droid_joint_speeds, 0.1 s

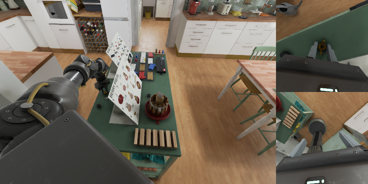R joints 135 38 -84 139 -81 49 -162, 322 -216 495, 0 0 -100, 0 -100 0, 110. L joints 69 49 -125 30 -46 32 -1, 475 688 18, 0 0 -100, 100 0 0, 29. Torso joints 919. Base. Head 38 46. Camera 113 50 735, 54 43 -72, 62 -78 0

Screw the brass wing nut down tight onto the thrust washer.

[0.00, 0.00, 0.00, 0.00, 0.00, 0.00, -0.01, 0.00, -0.01, -0.03, -0.02, -0.05, 0.01, 0.04, 0.01, 1.00, 0.000, 0.000, 0.000, 0.00, 0.00, 0.00]
